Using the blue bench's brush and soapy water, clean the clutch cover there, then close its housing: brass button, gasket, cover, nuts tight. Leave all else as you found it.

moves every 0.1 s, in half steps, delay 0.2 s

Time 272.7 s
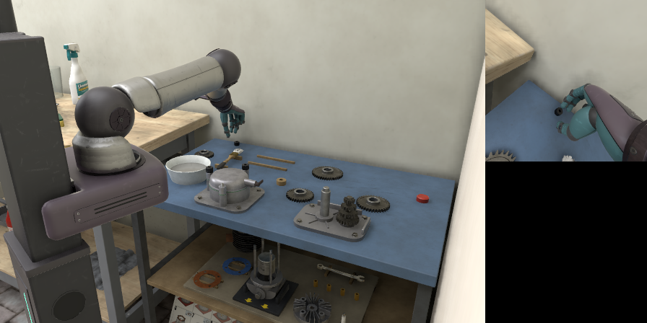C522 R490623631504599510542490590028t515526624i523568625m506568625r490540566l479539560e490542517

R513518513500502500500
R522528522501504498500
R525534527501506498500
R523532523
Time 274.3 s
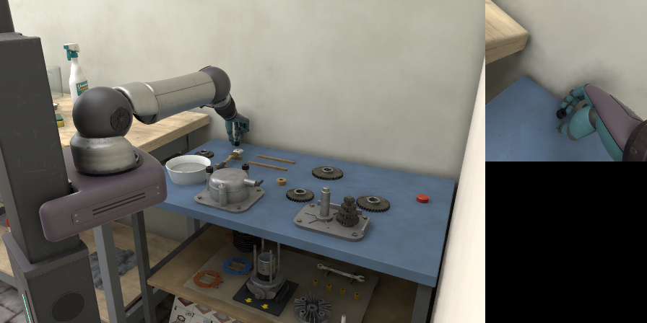C522 R494632636503600506546493589025t515526624i523568625m506563624r490540566l479539560e483554523

R506518499488500507500
Rm500517503
Rm500518503
Rm500519503
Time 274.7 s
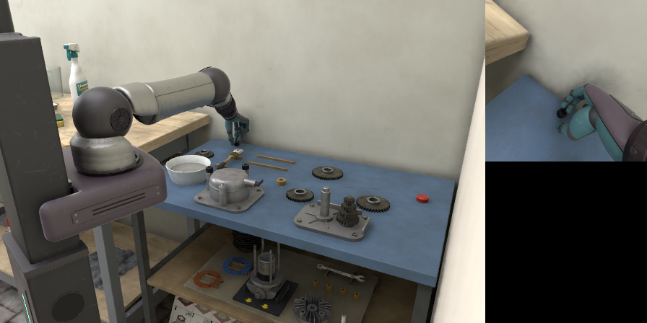C522 R494632635502600505545494589026t515526624i523568625m506565624r490540566l479539560e483555523

hold
R504514501m500520503
R504508498
R502504494m500521504
R500502490m500521504
R496502485
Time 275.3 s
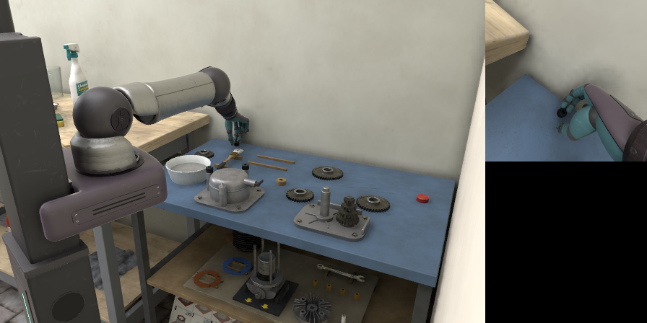C522 R494632635502600504545496589027t515526624i523568625m506567624r490540566l479539560e483555523

R492504480m500520504
R488504478i500498500m500517504
R488506475i500496500m500512503
R486508474m500502501
